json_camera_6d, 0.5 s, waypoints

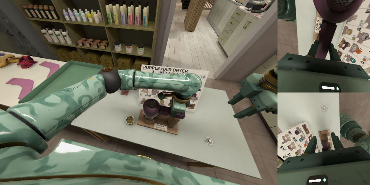R 360 59 343, -1 62 78, -23 76 -61, 48. L 181 97 499, 1 61 79, 24 -77 60, 37. Base. Head 12 52. Camera 642, 0 -62 -79
{"right": {"position": [0.360, 0.059, 0.343], "rotation": [0.974, 0.185, -0.130, -0.226, 0.760, -0.609], "gripper": 0.048}, "left": {"position": [0.181, 0.097, 0.499], "rotation": [-0.971, -0.185, 0.153, 0.241, -0.767, 0.595], "gripper": 0.037}, "base": [0.000, 0.000, 0.000], "head": [0.210, 0.908]}

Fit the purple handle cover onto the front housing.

{"right": {"position": [0.361, 0.059, 0.344], "rotation": [0.974, 0.185, -0.129, -0.226, 0.760, -0.610], "gripper": 0.048}, "left": {"position": [0.181, 0.108, 0.513], "rotation": [-0.971, -0.186, 0.152, 0.240, -0.764, 0.599], "gripper": 0.027}, "base": [0.000, 0.000, 0.000], "head": [0.208, 0.907]}
